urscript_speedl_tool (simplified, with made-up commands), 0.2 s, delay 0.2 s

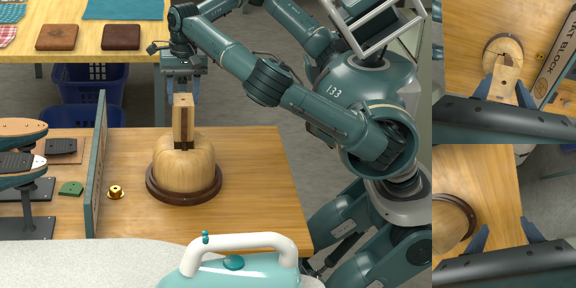R -70 906 1795, -1 100 0, -8 0 100, 69. L -57 796 1565, 0 100 0, -99 0 -11, 49. Base. Camera 1039, 1 51 86, 100 -3 0

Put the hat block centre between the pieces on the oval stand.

right: speedl(in_tool([0.000, 0.000, 0.000, 0.00, 0.00, 0.00]), a=5)
right: rq_move(96)
left: speedl(in_tool([0.000, 0.000, 0.000, 0.00, 0.00, 0.00]), a=5)
left: rq_move(165)
set_base([0.000, 0.000, 0.00])
